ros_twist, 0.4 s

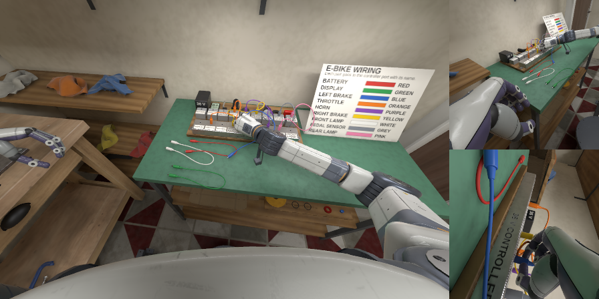R 640 -123 71, 87 -23 -43, 31 94 12, 1, tips 17 35 106, 19 56 108, 7 45 63, -10 43 56, -22 41 51. L 391 479 183, -25 -49 -84, -75 64 -15, 24, tips 15 -28 124, 21 -66 125, 4 -66 125, -12 -67 122, -27 -69 109. Base. Camera 126 -4 536, 61 -3 -79, -5 -100 0

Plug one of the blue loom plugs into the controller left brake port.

right_twist: {linear: {x: 0.000, y: 0.000, z: 0.000}, angular: {x: 0.00, y: 0.00, z: 0.00}}
right_gripper: {position: 0.015}
right_thumb: {thumb_x: -0.004, thumb_y: -0.056, thumb_z: 0.023}
right_index: {index_x: -0.011, index_y: 0.063, index_z: 0.020}
right_middle: {middle_x: -0.002, middle_y: -0.003, middle_z: 0.020}
right_ring: {ring_x: 0.000, ring_y: -0.003, ring_z: 0.013}
right_little: {little_x: 0.001, little_y: -0.004, little_z: 0.017}
left_twist: {linear: {x: 0.000, y: 0.000, z: 0.000}, angular: {x: 0.00, y: 0.00, z: 0.00}}
left_gripper: {position: 0.023}
left_thumb: {thumb_x: 0.000, thumb_y: 0.000, thumb_z: 0.000}
left_index: {index_x: 0.000, index_y: 0.000, index_z: 0.000}
left_middle: {middle_x: 0.000, middle_y: 0.000, middle_z: 0.000}
left_ring: {ring_x: 0.000, ring_y: 0.000, ring_z: 0.000}
left_little: {little_x: 0.000, little_y: 0.000, little_z: 0.000}
cmd_vel: {linear: {x: 0.000, y: 0.000}, angular: {z: 0.000}}
